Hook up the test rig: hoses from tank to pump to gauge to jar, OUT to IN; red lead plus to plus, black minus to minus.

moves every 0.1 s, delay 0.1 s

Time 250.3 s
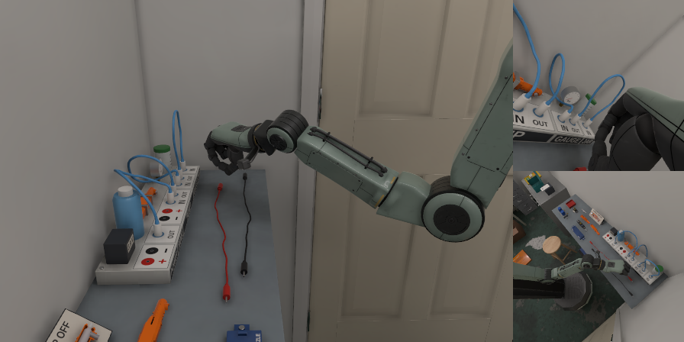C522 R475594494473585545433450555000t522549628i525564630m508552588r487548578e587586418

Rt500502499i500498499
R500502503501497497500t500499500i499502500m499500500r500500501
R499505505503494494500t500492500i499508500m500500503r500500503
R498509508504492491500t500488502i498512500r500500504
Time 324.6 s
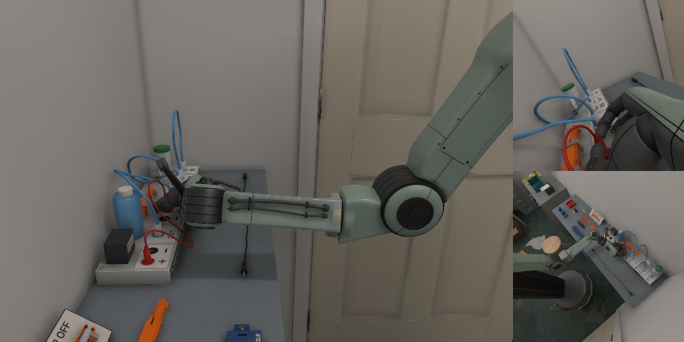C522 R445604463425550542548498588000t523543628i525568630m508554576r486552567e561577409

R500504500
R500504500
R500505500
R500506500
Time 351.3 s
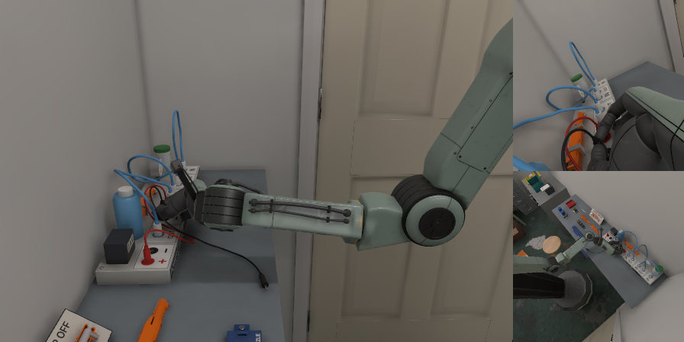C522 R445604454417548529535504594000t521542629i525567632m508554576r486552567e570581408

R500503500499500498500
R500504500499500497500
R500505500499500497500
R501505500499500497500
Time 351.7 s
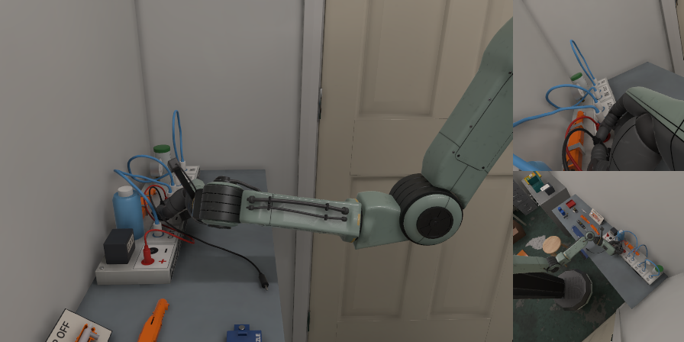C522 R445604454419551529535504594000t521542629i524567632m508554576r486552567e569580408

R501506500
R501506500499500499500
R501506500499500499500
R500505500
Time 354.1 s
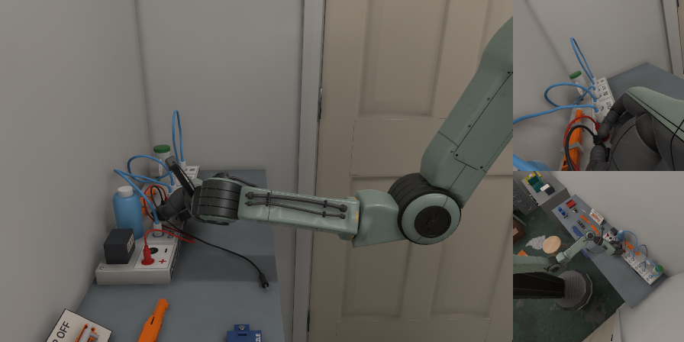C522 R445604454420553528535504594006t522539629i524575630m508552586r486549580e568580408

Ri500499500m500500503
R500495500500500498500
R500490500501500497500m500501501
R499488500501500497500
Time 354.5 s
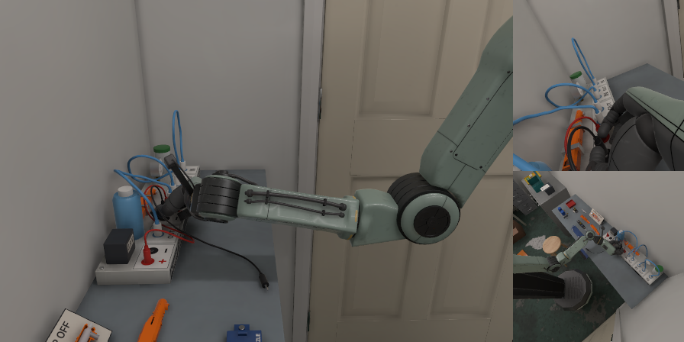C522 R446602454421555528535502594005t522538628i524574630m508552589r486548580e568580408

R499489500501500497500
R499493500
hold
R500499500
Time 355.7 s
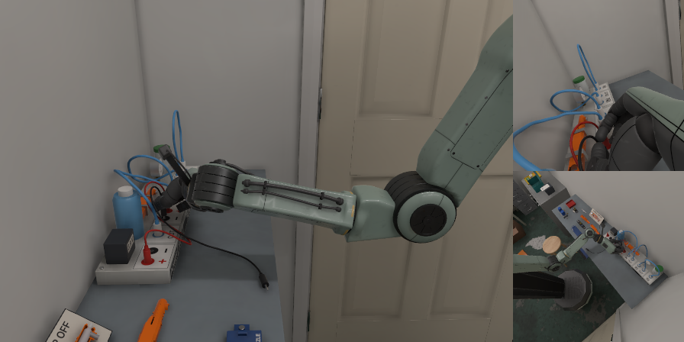C522 R445599454423557529535501594000t522545629i525565631m508552589r486548580e566579408

Rt500504500i500498500
Rt500505499i500500499
Rt500504498i501496498r500500499
R500501500t501509495i502489494m500500497r500500497
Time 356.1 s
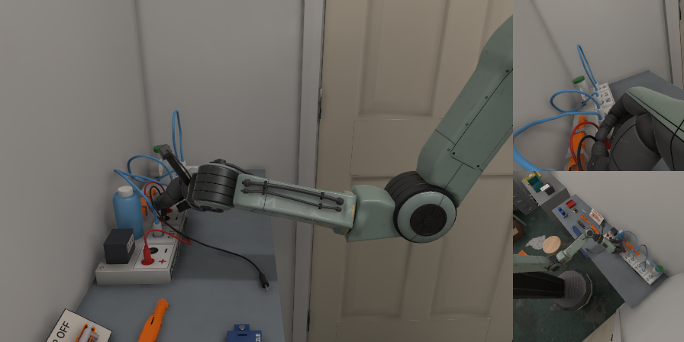C522 R445599454423557529535501594000t522547629i525565631m508552589r486548580e566579408

Rt502511494i503487493m500499496r500500496
R500502500m500500496r500500496
R500504500m500500496r500500496
R500507500t502512493i503488492m500500496r500500497
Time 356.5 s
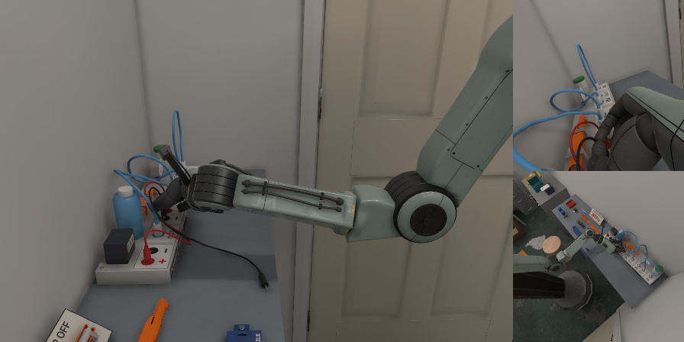C522 R445600454423557529535501594000t522547629i525563631m508552585r486548575e566579408

R500509500t502514492i503486491m500500496r500500497
R500511500t502516490i503484489m500500496r500501497
R500513501t503518489i504482488m500500496r500501497
R500512501t503520488i504481487m500500496r500501497
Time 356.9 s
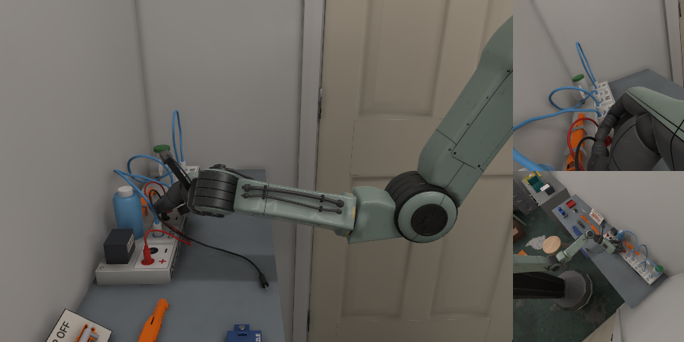C522 R445602454422556529535501594000t523547628i526562630m508552579r486549571e566579408

R501511501t503521487i504480486m500501497r500501497
R501512501t502519489i503483489r500501498
R500514501t502516491i503485491m500501500r500502499
Rt501513493i502487493m500501501r500501501
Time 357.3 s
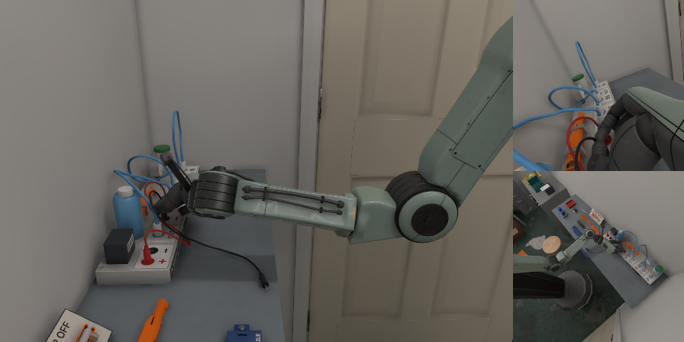C522 R445602454422556529535501594000t523547628i526562629m508553576r486551568e566579408

Rt501510495i502490495m500500502r500500502
Rt500508497i501493497m500500503r500499503
Rt500505499i501496499m500499504r500499503
R501513501t500504500i500497500m500499504r500499503
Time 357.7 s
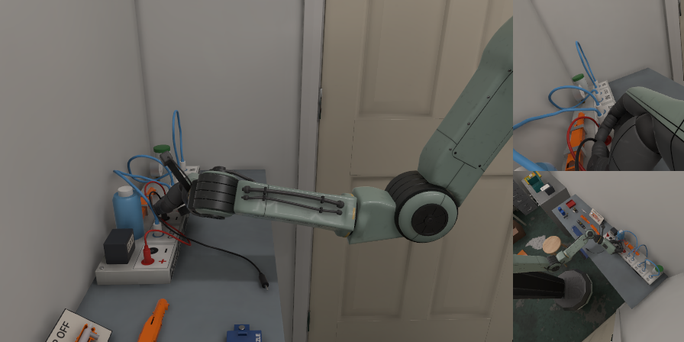C522 R445602454422556529535501594000t523546628i526561629m509553580r486550571e566579408

R500506501t500504499m500500504r500499503
R500500501r500499503
R500498501i501496498m499500502
R499496501t501506498i501496498
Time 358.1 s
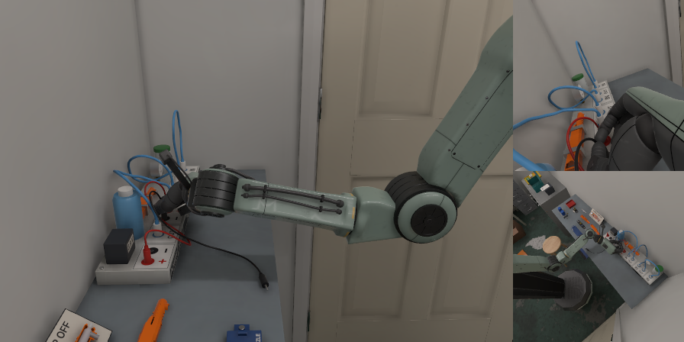C522 R445601454423557529535501594000t522545629i525562631m508553584r486549575e567580408

Rt500503499i500500499m500500502r500500501
R499498500t500497499i499507499m500500503r500500503
R500499500t500493500i498511500m500499504r500500504
Rt501493500i499511500m500500503
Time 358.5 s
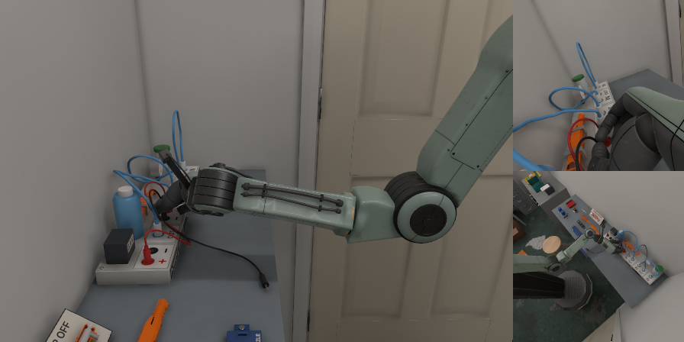C522 R445601454423557529535500594000t522542629i525568630m508552587r486549578e566579408

Rt501495500m500500503r500500502
Rt500498500i500502500
hold
hold
R506498498t500498500i499502500
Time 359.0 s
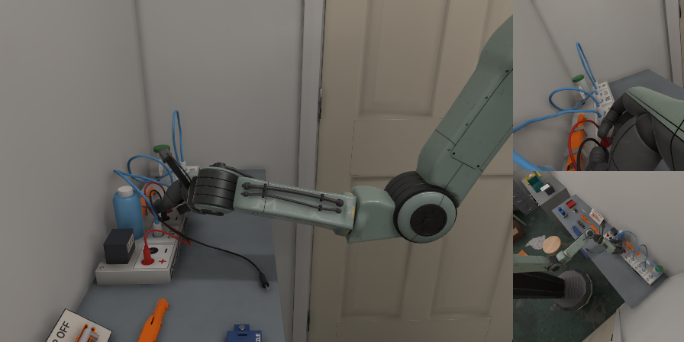C522 R445601454423557529535501594006t522538629i524575630m508552590r486549580e566579408

R512496496
R518493494
R523491493
R526489493
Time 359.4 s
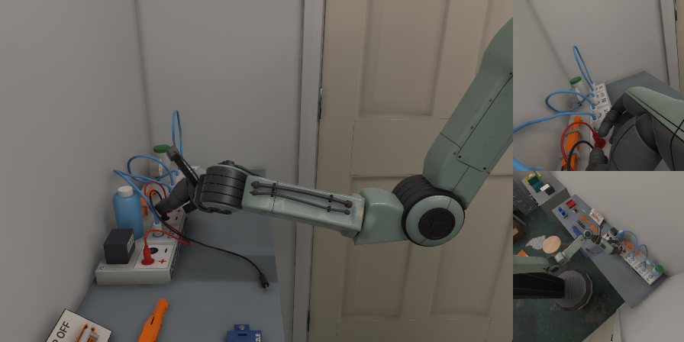C522 R451598452423557529535501594009t522536629i523577631m508552590r486549580e573582407

R526488494
R522490496500499499500
R517493497501498499500
R514495496502496499500
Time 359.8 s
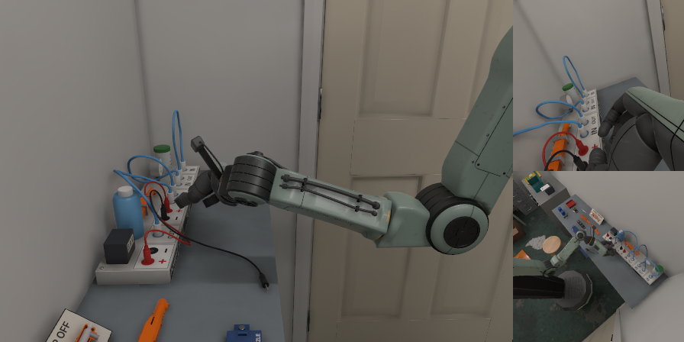C522 R462594450423557528534500594009t522536629i523577631m508552590r486549580e582585407

R513497494502493499500
R513499493502490498500
R514501492502488498500
R513503491503485497500
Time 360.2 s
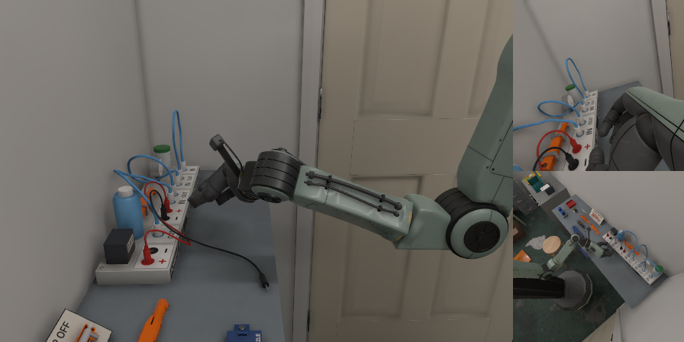C522 R468593447422559520522497597009t522536629i523577631m508552590r486549580e593587407

R512504490504483497500
R511504490504483497500
R510505490503484497500
R508505491503485497500
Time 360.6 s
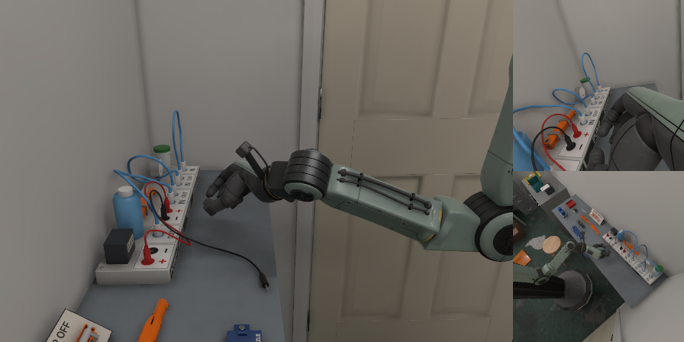C522 R473594441422562503497491600009t522536629i523577631m508552590r486549580e605589408

R507504491503486497500
R508504492503486497500
R508504492503486497500
R507504492503486497500
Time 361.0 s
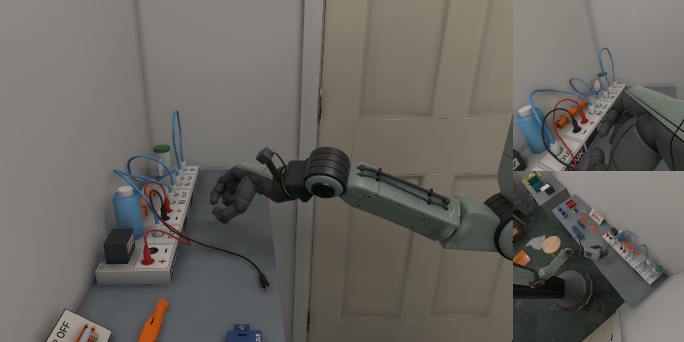C522 R477597437426567490475487596009t522536629i523577631m508552590r486549580e613589407

R507504492503487497500
R507504491502486498500
R507505491502486497500
R507504492503486497500
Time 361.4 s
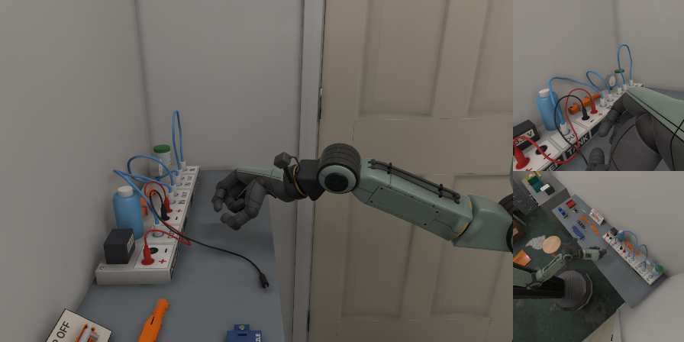C522 R480599432433570477454485588009t522536629i523577631m508552590r486549580e617588406

R507504492503486497500
R507504491503486497500
R507504491503486497500
R507504491503486497500
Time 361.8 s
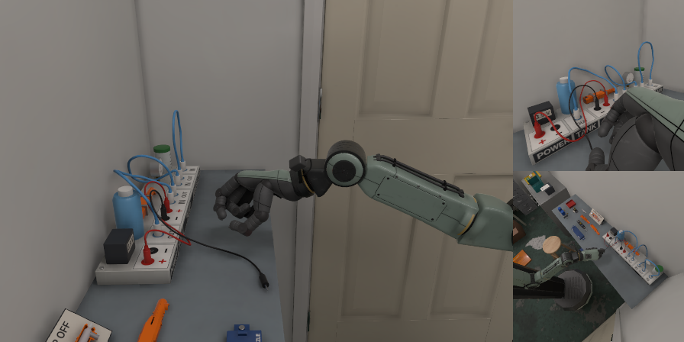C522 R484601428442575467436483575009t522536629i523577631m508552590r486549580e619588405

R507504491503486497500
R506504491503486497500
R506504491503486497500
R506504491502486497500
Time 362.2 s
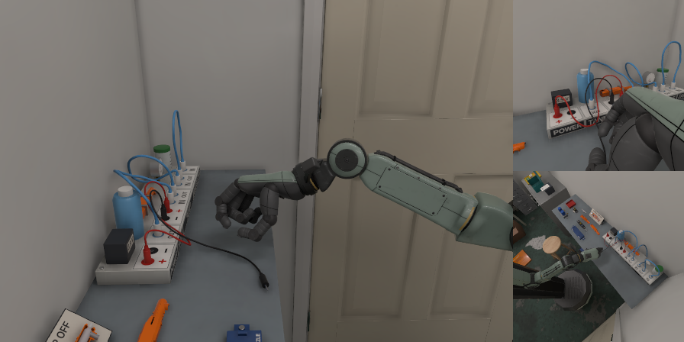C522 R487603424453579460421483559009t522536629i523577631m508552590r486549580e618588404

R506504491502486497500
R506504491503486497500
R507505491503486497500
R507505490503486497500
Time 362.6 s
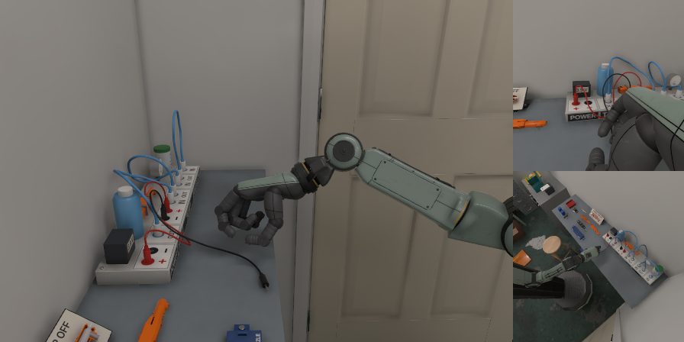C522 R490605419466582455410485540009t522536629i523577631m508552590r486549580e614589405

R506504490503487497500
R505503491503487496500
R506504491502486496500
R506505490502486497500
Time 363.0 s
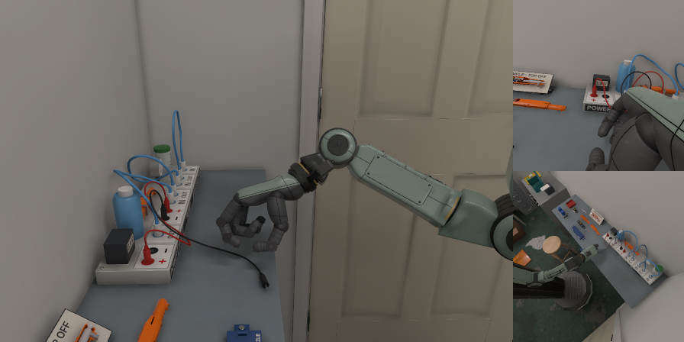C522 R494607415480586453403488520009t522536629i523577631m508552590r486549580e610589407

R506504490503486497500
R506504490503486497500
R506504490503486497500
R506504490503486496500
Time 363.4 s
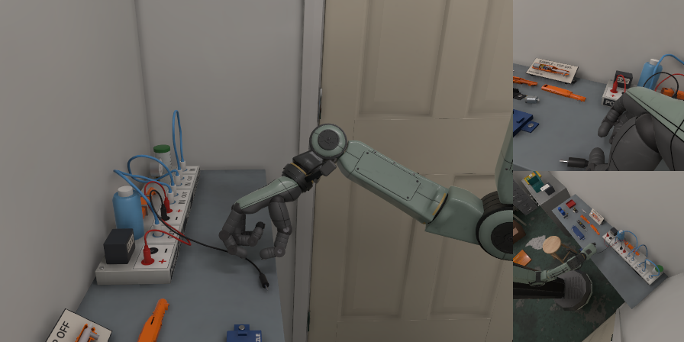C522 R497609410494589454400492498009t522536629i523577631m508552590r486549580e605589409

R506504490503487496500
R505504491502489497500
R504503493501491498500
R502501497501495499500
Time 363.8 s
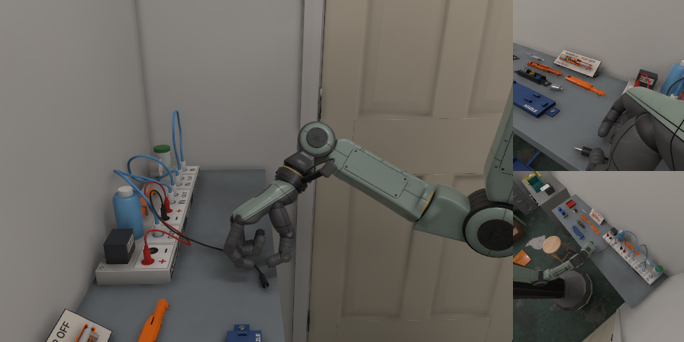C522 R500611406506590458402497479009t522536629i523577631m508552590r486549580e601588411

hold
hold
R499506500500502499500
R499513499500505498500
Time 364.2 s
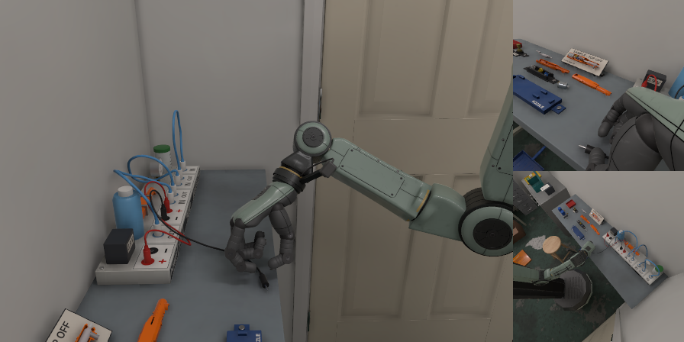C522 R500611406508591459403498477009t522536629i523577631m508552590r486549580e601588411

R499514499
R500511500
R500508500
R500507500
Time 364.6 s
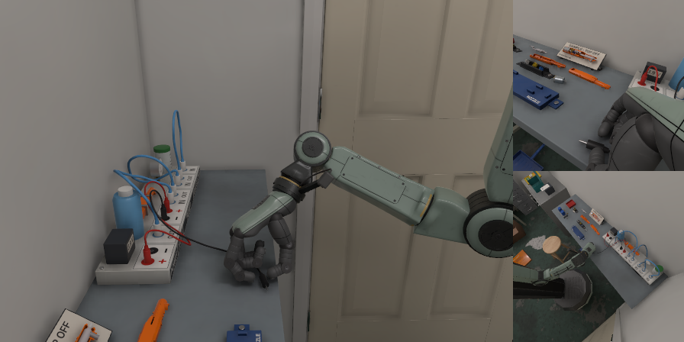C522 R500617406508590458402500481009t522536629i523577631m508552590r486549580e602588410

hold
hold
Rt499503501i500497500
Rt499505501i500495501
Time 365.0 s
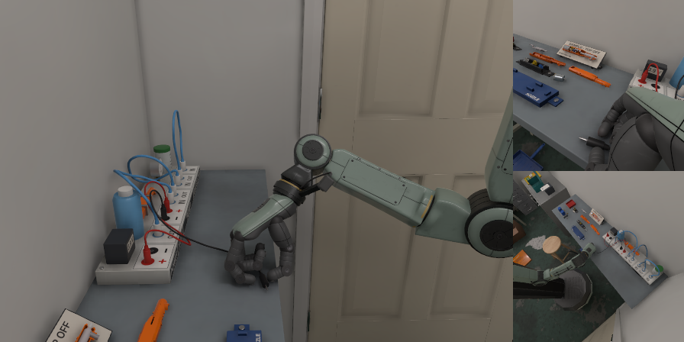C522 R500618406508591458402500481009t523536628i523577630m508552590r486549580e602588410

hold
Rt499503500i501495500
Ri501495500
Ri501495500
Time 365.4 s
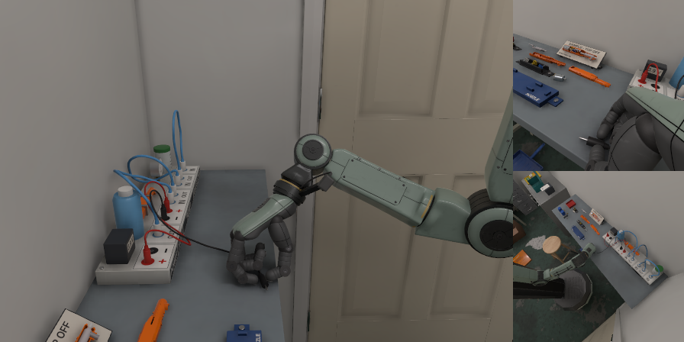C522 R500617406508591458402500481002t523540628i524571631m508552590r486549580e602588410

Rt499502501i500495500
Rt499501500i500498499m500500499
Rt500505498i501496497m500500497r500500497
Rt501508496i502492495m500499496r500500496
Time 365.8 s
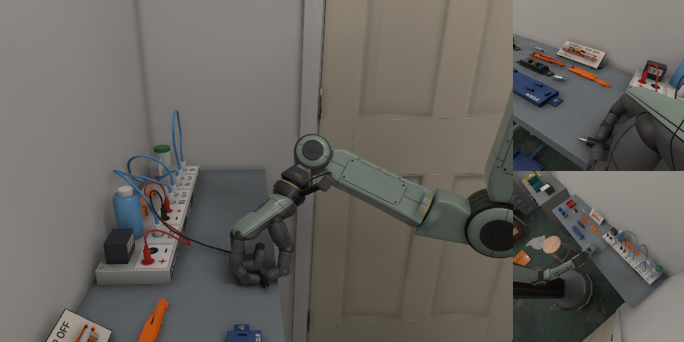C522 R500617406508591458402500481001t523540628i525568631m508552589r486549580e602589410

Rt500509496m500500496
Rt500510497i501491496m500500496r500500497
Rm500500496r500500497
Rm500500496r500500497
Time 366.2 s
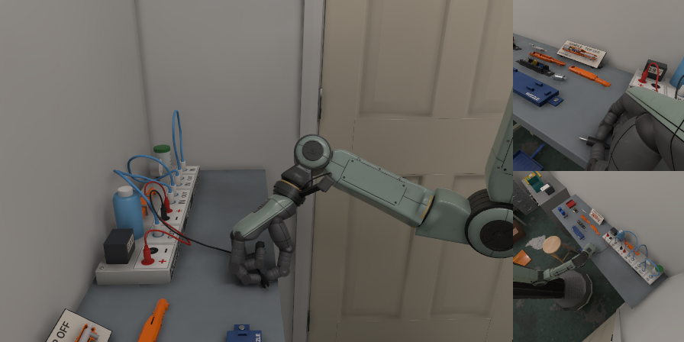C522 R500618406508591458402500481000t523541628i525567630m508552584r487549575e602588410

Rm500500496r500501497
R499501499m500500496r500501497
R499498499
R502496500498502502500t501510496m500501497r500501497
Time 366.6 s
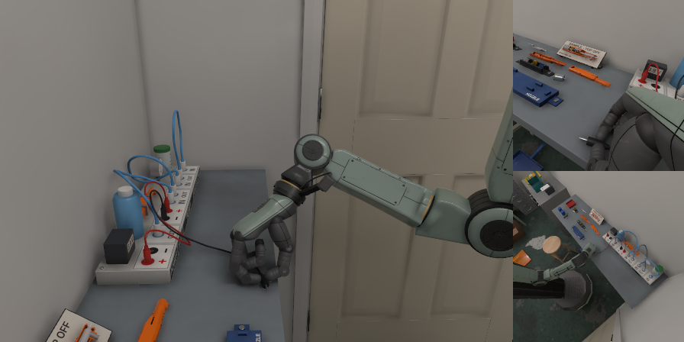C522 R500617406508591458402500481000t523542628i525567630m508552579r486550571e602589410

R505494502496506506500t501508496i502492496r500501497
R509495504494509510500t501505498i501495498m500501498
R512498504493509511500t501504498m500501499r500501498
R513501504493509511500t501505497i501494497r500501499
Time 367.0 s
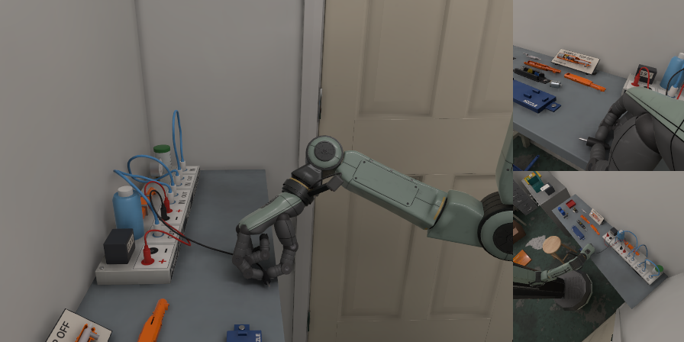C522 R502615406494588452401488491000t523542628i525567631m508553576r486551568e613589406

R512502504493510511500t500504498i500495497
R509502503494508509500t500506498i501494497
R505502501497504504500t500507497i501494496
Rt501506497i501495497
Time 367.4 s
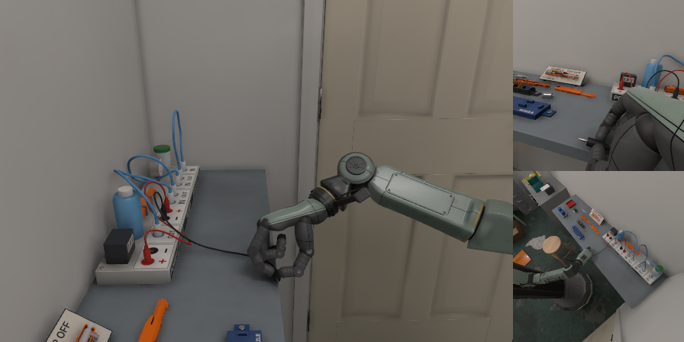C522 R506615408476581446404474504000t522541628i525567631m508554576r486552567e624587399

R499501500t501504498i501496498
hold
hold
hold
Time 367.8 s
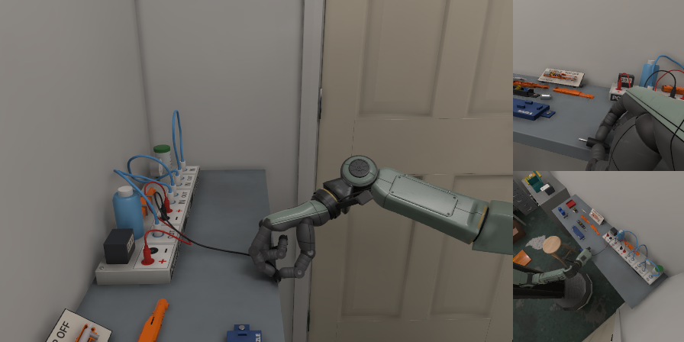C522 R506616408476581446403474505000t523541628i525567631m508554576r486552567e623587400

R500501500t500503499i500497499r500500501
R500503500t500502499i500498499m500500502r500499502
R500504500m500499503r500499503
R500503500m500499504r500499503
